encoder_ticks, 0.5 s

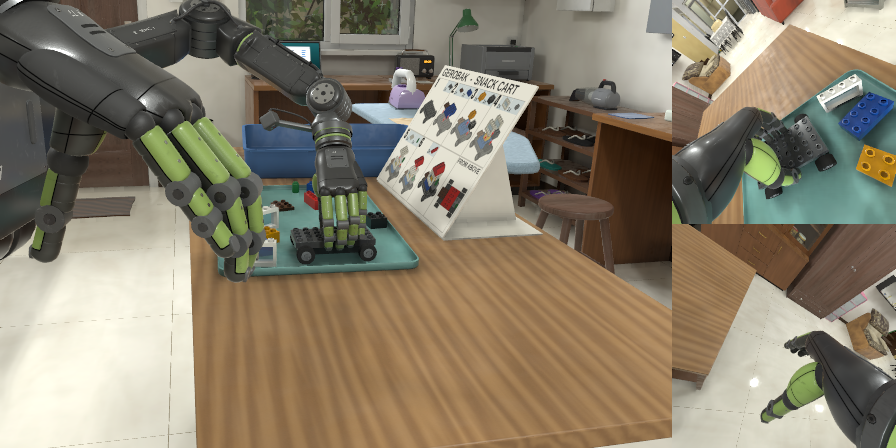R joints 148 88 -114 111 89 -86 23, 402 -423 1046, 1 0 -100, 100 0 1, 96, tips 15 -12 123, 21 106 124, 4 106 125, -13 107 122, -28 104 102. L joints -65 128 47 94 141 -44 -66, 480 219 837, 0 0 -100, -22 98 0, 58, tips 16 -10 124, 21 -83 125, 4 -83 125, -13 -83 122, -27 -90 109. Torso joints 309. Base. Camera 528 -783 1180, -4 95 -31, 100 4 2
3727,3044,752,3314,3064,1069,2315,96,15,-12,123,21,106,124,4,106,125,-13,107,122,-28,104,102,1311,3507,2581,3121,3657,1543,1302,58,16,-10,124,21,-83,125,4,-83,125,-13,-83,122,-27,-90,109,309,0,0,2048

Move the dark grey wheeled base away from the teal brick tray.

3727,3044,752,3314,3064,1069,2315,96,15,-12,123,21,106,124,4,106,125,-13,107,122,-28,104,102,1363,3502,2586,3124,3661,1498,1332,44,16,-33,121,21,-69,124,4,-74,124,-12,-80,122,-27,-88,109,309,0,0,2048
